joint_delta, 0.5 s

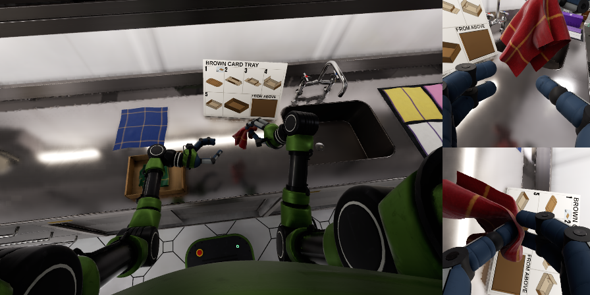R joints 12 -3 124 21 -111 -30, 523 -190 271, 70 49 -52, 54 12 84, 0, tips 0 -7 143, 12 9 146, -12 8 145. L joints -5 6 73 84 -102 -4, 506 -46 188, 38 -92 -13, -92 -39 6, 40, tips 0 29 145, 12 -28 146, -12 -28 147. Torso joints 840. Base. Camera 98 -10 928, 48 -7 -88, -15 -99 0

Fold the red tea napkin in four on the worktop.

R500500500500500500500t500506498i500493497m500495498 L492516475489485445500t500500500i500500500m500500500 B500500500
